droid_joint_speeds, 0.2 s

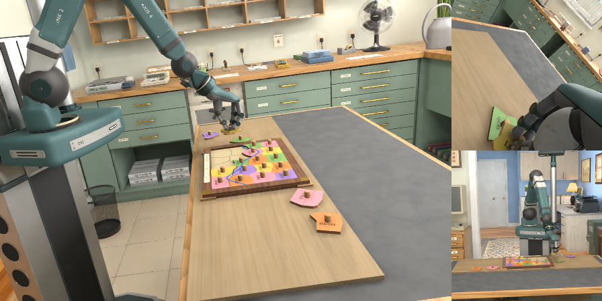R joints -37 24 129 -10 -2, 440 300 75, 2 -1 -100, 79 62 1, 4, tips 15 36 124, 24 54 125, 6 56 125. Torso joints 660. Camera 814 -698 377, -35 87 -34, 94 33 -12

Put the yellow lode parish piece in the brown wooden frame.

[0.52, -0.08, 0.16, -0.06, 0.13, 1.00, 0.000, 0.000, 0.000, 0.000, 0.000, 0.000, 0.000, 0.000, 0.000, 0.000]
